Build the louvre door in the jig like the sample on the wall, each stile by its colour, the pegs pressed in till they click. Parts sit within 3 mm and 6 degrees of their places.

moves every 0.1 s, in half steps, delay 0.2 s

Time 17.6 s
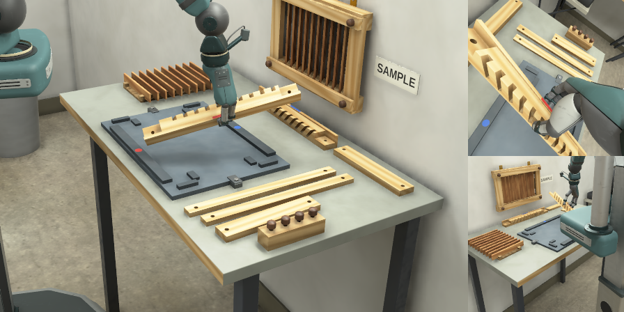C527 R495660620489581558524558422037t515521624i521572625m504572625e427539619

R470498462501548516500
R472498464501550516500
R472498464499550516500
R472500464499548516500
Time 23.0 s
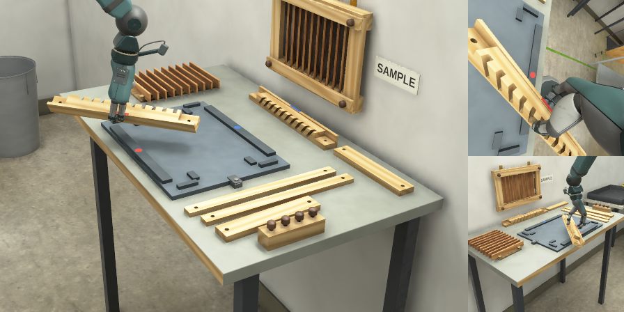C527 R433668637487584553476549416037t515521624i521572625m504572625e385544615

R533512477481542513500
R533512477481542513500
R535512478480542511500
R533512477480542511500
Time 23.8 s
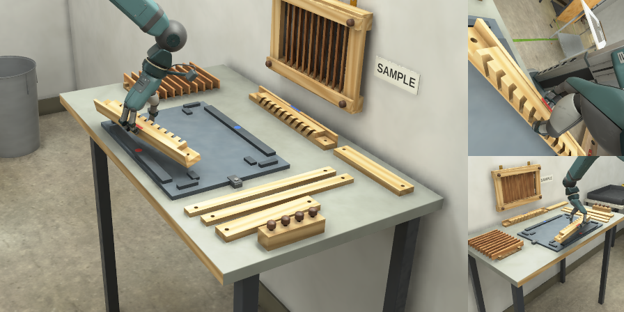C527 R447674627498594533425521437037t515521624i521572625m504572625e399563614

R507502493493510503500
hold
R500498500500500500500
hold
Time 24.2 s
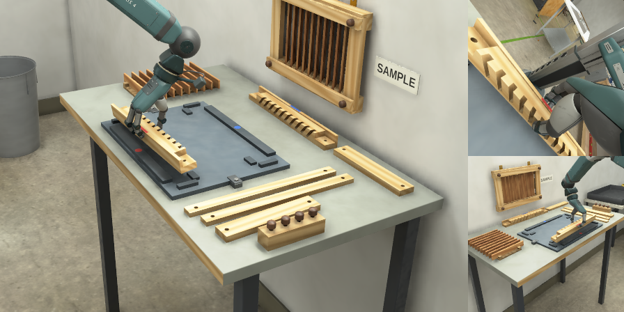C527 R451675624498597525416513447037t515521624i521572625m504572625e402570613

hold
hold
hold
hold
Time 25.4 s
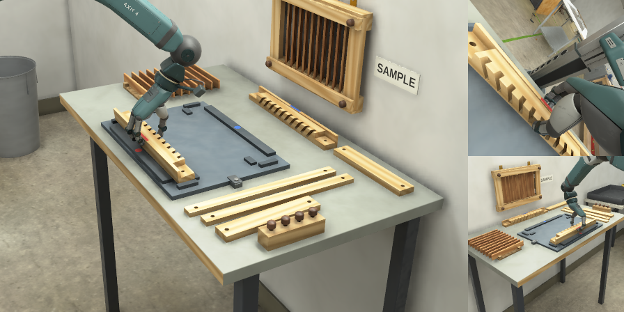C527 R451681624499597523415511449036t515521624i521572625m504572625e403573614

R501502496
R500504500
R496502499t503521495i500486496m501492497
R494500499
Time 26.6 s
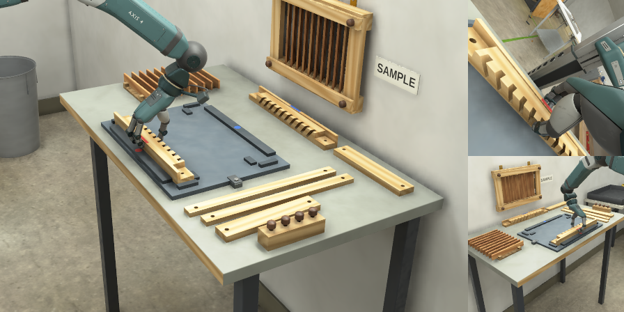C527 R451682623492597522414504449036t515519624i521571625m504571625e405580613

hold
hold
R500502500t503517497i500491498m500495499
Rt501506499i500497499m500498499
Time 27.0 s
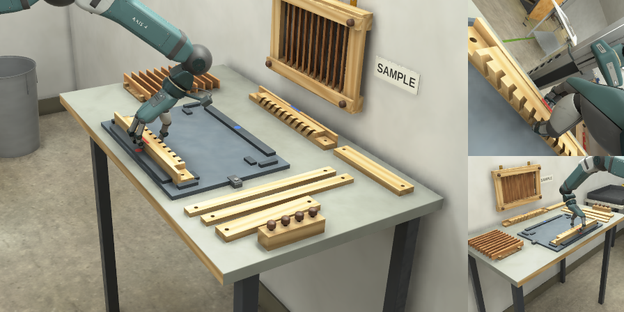C527 R451683623488597521414500449036t514519624i521571625m504571625e406584614

Rt500499500i500501500m500501500
Rt500497500i500503500m500503500
Rt500495500i500505500m500505500
Rt501494500i500508500m500508500
Rt501496500i500506500m500506500
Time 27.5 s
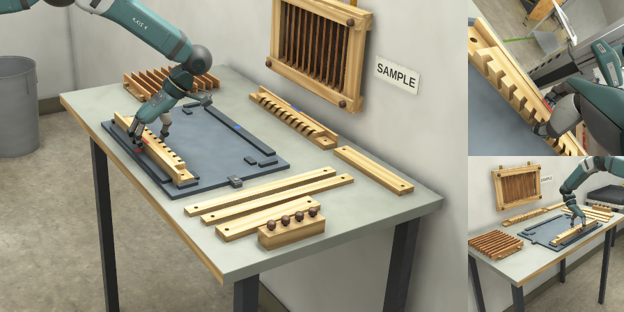C527 R451683623488597521414500449042t514517624i521573625m504574625e406584613

Rt501499500
hold
Rt500501500
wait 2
R500458500
R503422494504498499500t500498500i500502500m500502500
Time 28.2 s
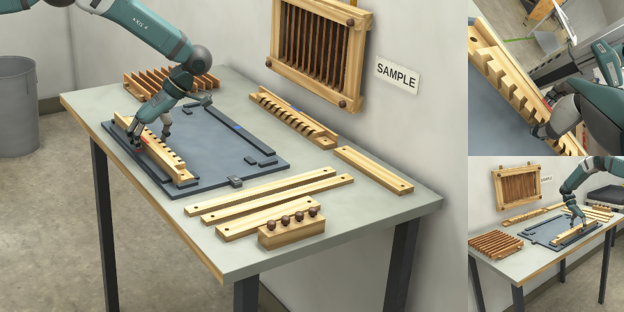C527 R451683623488597521414500449052t515513624i521580625m504580625e406584614

R518422471520486489500
R533454443536472480500
R546482427541462473500
R548494425538458468500
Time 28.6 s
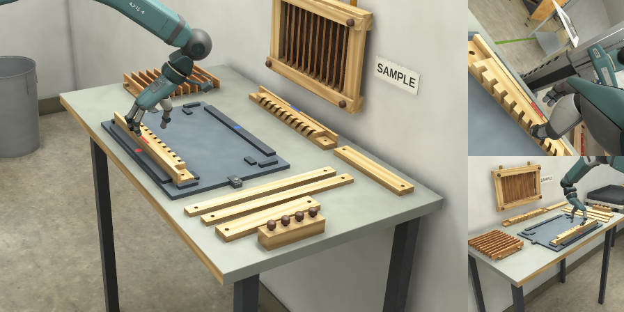C527 R452672621490596526416505446054t515512624i521581625m504582625e404575611

R547500429534454468500
R547498431529452465500
R549500434523450464500
R549500434517448462500
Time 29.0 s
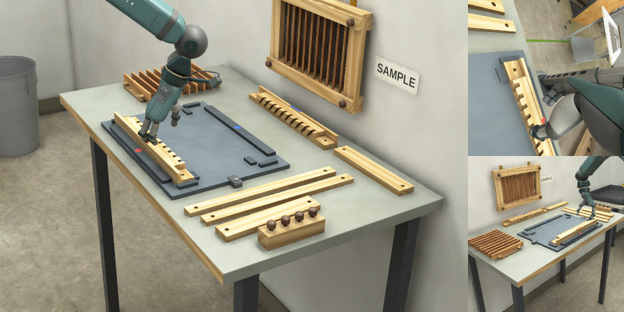C527 R462669607497587550439538431055t515512624i521582625m504582625e402566599

R548500436513446464500
R548498436506444465500
R548498438502444464500
R548498438496444465500
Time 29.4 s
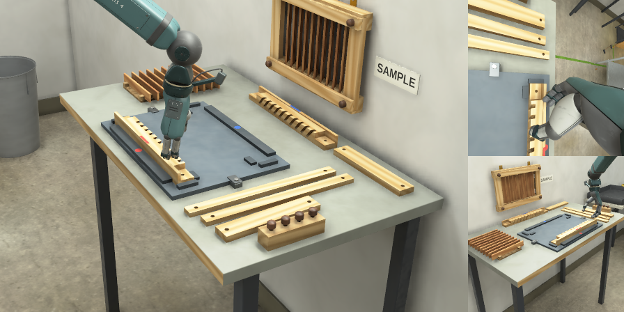C527 R473669592497579561484560421055t515512624i521582625m504582625e401563589

R548498440492442466500
R548498440488442467500
R545496441483444469500
R545496443479446470500
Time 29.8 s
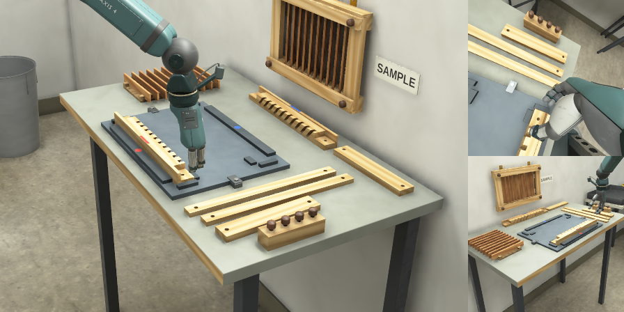C527 R483669579492583556531555423055t515512624i521582625m504582625e400564583

R545496445475446471500
R542498447472448473500
R532498457475458479500
R522498469482470487500
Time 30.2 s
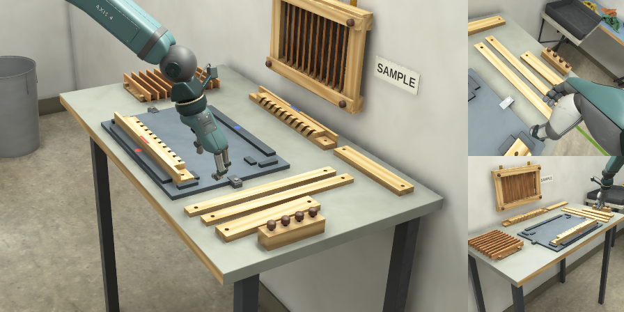C527 R492668566491592539568534436055t515512624i521582625m504582625e400566578

R511498484489484492500
hold
hold
R500500500
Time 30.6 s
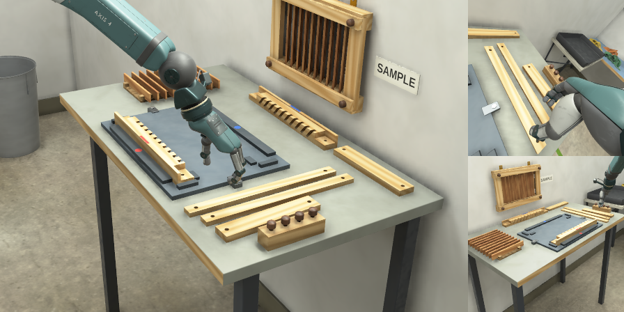C527 R496668561493596527582521446055t515512624i521582625m504582625e400567577

B501500501
B506500508
B515500521
R501500504 B527501537
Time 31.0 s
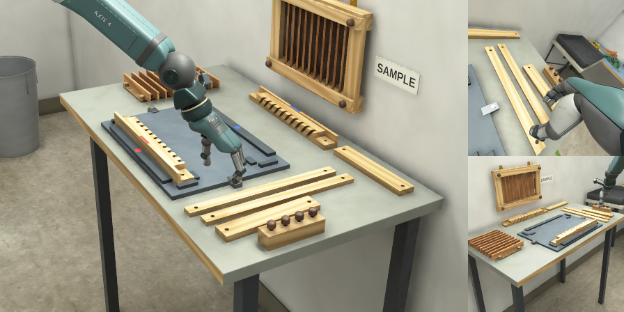C527 R496668561493596527582521447055t515512624i521582625m504582625e400567577

R503502507 B538502551
B546502562
B551503569
R498498500 B554504575
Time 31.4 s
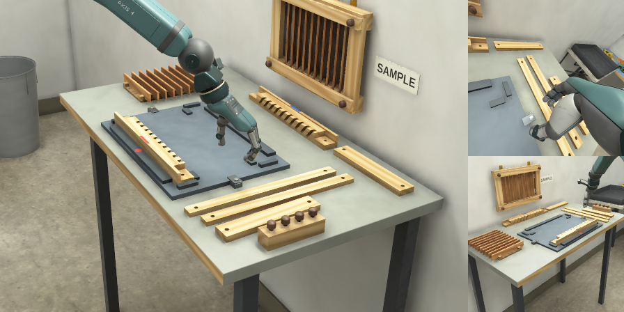C527 R507668598490596526589521459055t515512624i521582625m504582625e410567601

R498498502 B556504577
R499500504 B553503571
B548503565
B541502557
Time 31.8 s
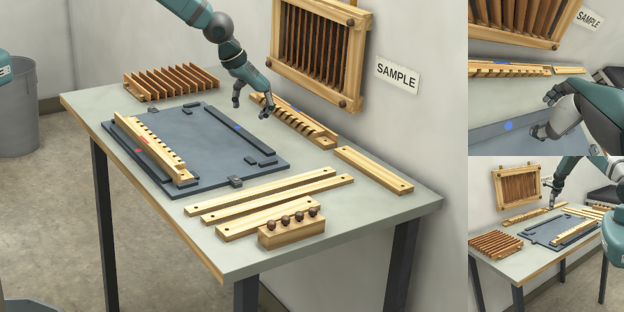C527 R513668650485596523595521476055t515512624i521582625m504582625e416567629

R498498498 B532502545
B522501529
R501498496 B510501514
R501498492
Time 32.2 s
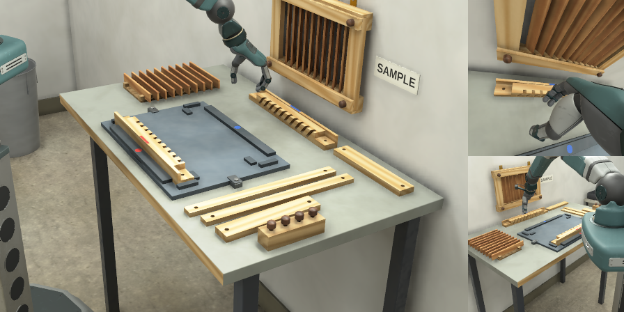C527 R511668692482596520597521491055t515512624i521582625m504582625e419567659

hold
hold
hold
hold
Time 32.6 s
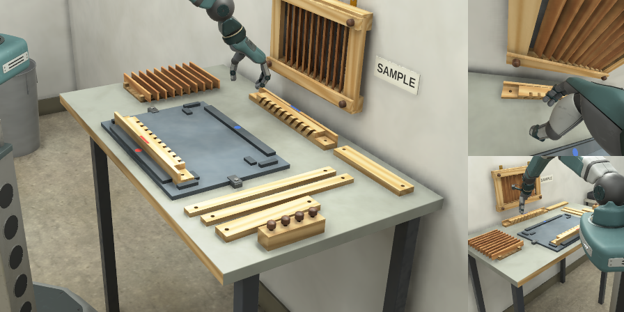C527 R511668693481596520597521491055t515512624i521582625m504582625e419567663

hold
R520506479492482486500
R540514460483466472500
R550518450476458465500
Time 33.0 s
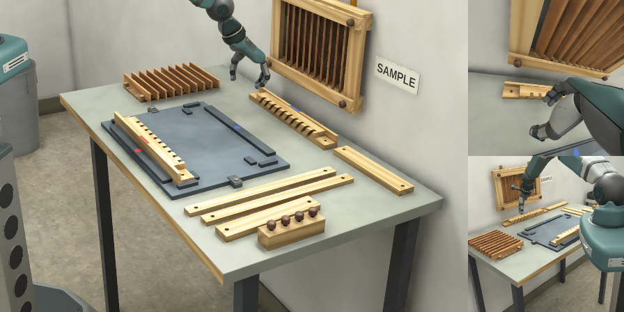C527 R511668694482596520598520492055t515512624i521582625m504582625e419567663

R550518450472458462500
R550518450470460462500
R547520454468464464500
R548524460471470468500
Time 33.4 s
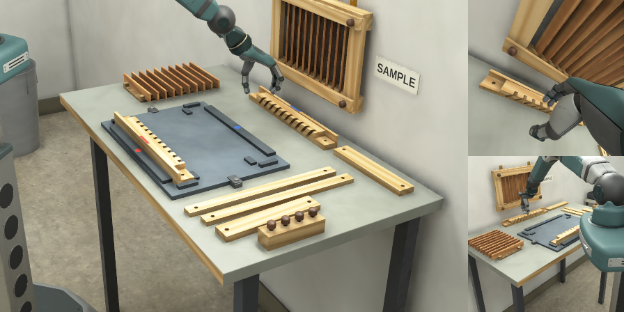C527 R522672683503600500598497520055t515512624i521582625m504582625e421570660

R542532471474476475500
R531530485484486485500
R519522495493494493500
R510512500498498498500
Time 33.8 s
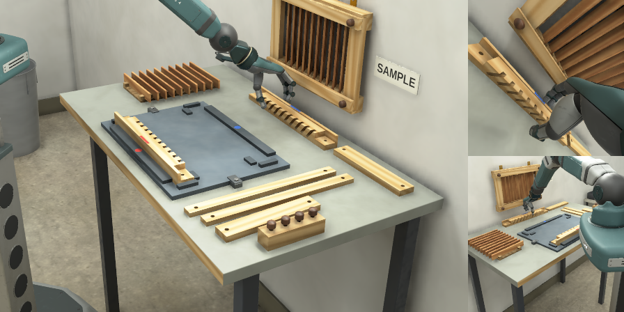C527 R532677676524596484590484541055t515512624i521582625m504582625e424577657

hold
hold
hold
R498500502
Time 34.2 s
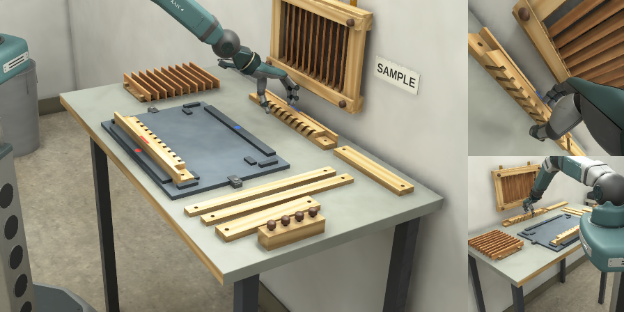C527 R534679675526595483589483543055t515512624i521582625m504582625e425582657

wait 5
R500498500
hold
hold
hold
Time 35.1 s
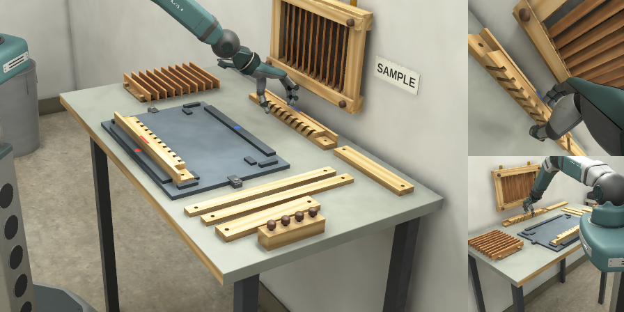C527 R534679676526595483589483543055t515512624i521582625m504582625e425582657

R506512499
R511522498
R508526499
R502518498
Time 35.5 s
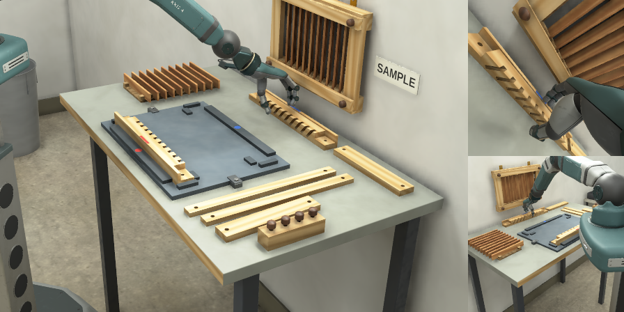C527 R535681675526595483589483543055t515512624i521582625m504582625e425583657

R489510494500500500500
R476504487500502500500
R469504482i500499501
R467504480
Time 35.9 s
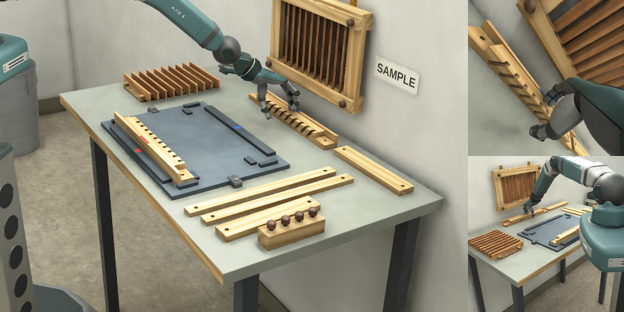C527 R534683675526595483589483542056t515512624i521584625m504582625e426586657

R467504480500502502500i500497501
R471500482
R480488486i500497500
R495472495500500502500i500499499
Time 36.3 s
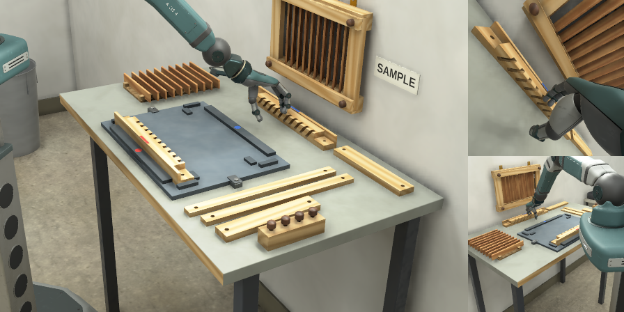C527 R528684671526595483590483541056t515511624i521583626m504582625e425580656

R515472507497496508500i500500499
R529480518493492515500
R542490526490490521500i500501500
R542496528490488523500
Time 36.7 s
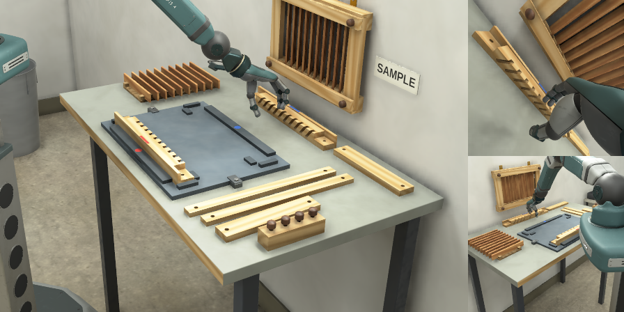C527 R528680671523595481590487542056t515511624i521581625m504582625e424576655

R527498519493492515500
hold
hold
hold
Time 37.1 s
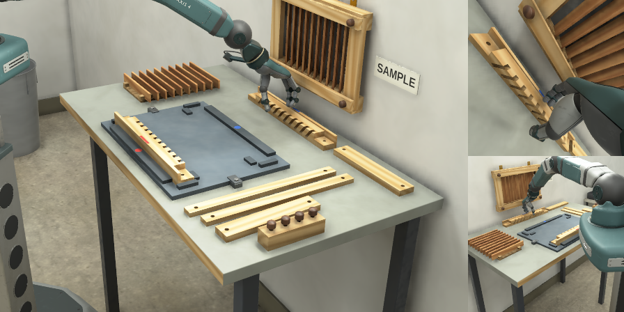C527 R534679675512596477588501548056t515511624i521582625m504582625e426587657

hold
R503500496497494485500
R503500492493488470500
R501500492491486462500
